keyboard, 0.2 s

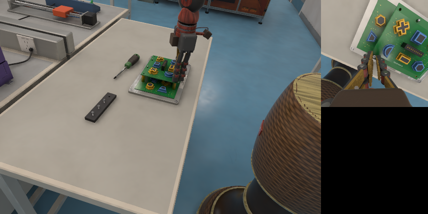R 115 455 724, 0 100 0, -26 0 96, 8. Camera 531, 7 65 76, 99 -11 0

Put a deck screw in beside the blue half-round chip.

> d1 f3 s2 e9 x2
